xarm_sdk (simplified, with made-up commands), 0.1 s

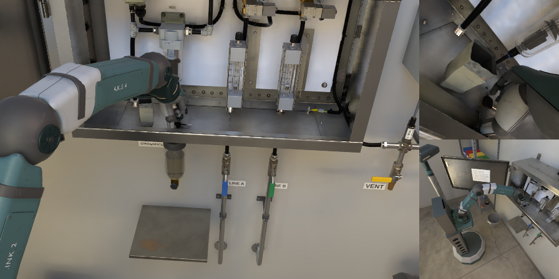R 690 -231 -3, -1 -15 -99, 99 -16 1, 20, tips 17 23 106, 17 71 108, 6 44 74. Camera -242 -345 584, 83 3 -55, 5 -100 3
arm.set_servo_cartesian([689.9, -230.6, -3.0, 179.3, 8.8, 80.5])
arm.set_gripper_position(173)
arm.move_thumb(17.1, 22.7, 106.5)
arm.move_index(16.7, 70.9, 107.8)
arm.move_middle(6.4, 43.6, 74.3)

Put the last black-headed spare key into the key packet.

arm.set_servo_cartesian([689.8, -230.6, -4.0, 179.4, 8.8, 80.6])
arm.set_gripper_position(109)
arm.move_thumb(17.1, 27.7, 106.4)
arm.move_index(16.7, 65.9, 107.8)
arm.move_middle(6.3, 43.6, 74.4)
